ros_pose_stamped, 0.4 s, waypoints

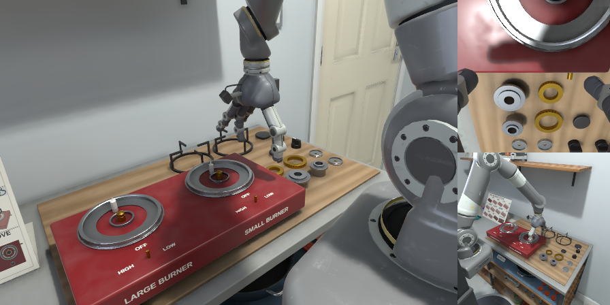R 489 -225 973, 1 1 -100, 98 -22 1, 120, tips 0 -75 176, 30 125 157, 0 68 178, -30 123 158. Base. Camera 46 322 1289, 64 -64 -43, -73 -68 -6
pose: {position: {x: 0.4892, y: -0.2249, z: 0.9735}, orientation: {x: 0.780, y: 0.626, z: 0.006, w: 0.001}}
gripper: {position: 0.1198}
thumb: {thumb_x: 0.0000, thumb_y: -0.0749, thumb_z: 0.1764}
index: {index_x: 0.0303, index_y: 0.1248, index_z: 0.1569}
middle: {middle_x: 0.0000, middle_y: 0.0682, middle_z: 0.1781}
ring: {ring_x: -0.0303, ring_y: 0.1231, ring_z: 0.1585}
base: {forward: 0.0000, left: 0.0000, turn_left: 0.000}

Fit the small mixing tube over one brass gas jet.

pose: {position: {x: 0.4520, y: -0.3079, z: 0.9714}, orientation: {x: 0.844, y: 0.536, z: 0.005, w: 0.008}}
gripper: {position: 0.0913}
thumb: {thumb_x: 0.0000, thumb_y: -0.0630, thumb_z: 0.1753}
index: {index_x: 0.0303, index_y: 0.1250, index_z: 0.1569}
middle: {middle_x: 0.0000, middle_y: 0.0488, middle_z: 0.1780}
ring: {ring_x: -0.0303, ring_y: 0.1249, ring_z: 0.1572}
